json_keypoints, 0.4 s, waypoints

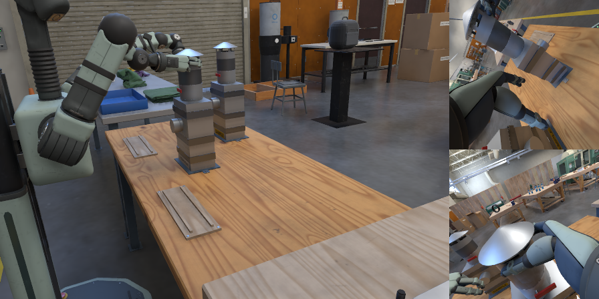R 505 93 392, 62 74 -27, 77 -64 0, 79, tips 14 -8 104, 20 84 105, 5 83 105, -9 37 47. L 564 320 282, 11 -1 -99, -1 100 -2, 81, tips 12 10 103, 20 -87 105, 5 -89 106, -9 -34 55. Base. Camera 114 -1109 521, 37 86 -34, 91 -41 -4
{"right": {"points": [431.5, 4.5, 424.3, 467.3, 125.0, 391.6, 543.5, 61.7, 391.9], "thumb": [13.6, -7.9, 104.1], "index": [20.3, 84.2, 105.2], "middle": [5.0, 83.3, 105.2], "ring": [-8.8, 36.6, 47.0]}, "left": {"points": [550.5, 321.7, 401.6, 563.2, 370.3, 281.6, 564.0, 269.7, 283.1], "thumb": [12.4, 10.3, 103.3], "index": [20.0, -87.5, 104.9], "middle": [5.0, -89.4, 105.6], "ring": [-8.7, -33.9, 55.5]}, "base": [0.0, 0.0, 0.000]}

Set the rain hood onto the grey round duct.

{"right": {"points": [431.3, 4.7, 424.2, 466.6, 125.5, 391.6, 543.6, 61.7, 391.8], "thumb": [13.3, -11.1, 103.1], "index": [20.4, 88.4, 104.1], "middle": [5.2, 88.4, 105.3], "ring": [-8.8, 36.7, 47.0]}, "left": {"points": [550.4, 321.5, 401.8, 563.1, 370.2, 281.9, 563.9, 269.6, 283.2], "thumb": [12.7, 9.7, 103.7], "index": [19.6, -88.4, 104.7], "middle": [4.9, -89.6, 105.5], "ring": [-8.7, -34.0, 54.9]}, "base": [-0.1, -0.1, 0.000]}
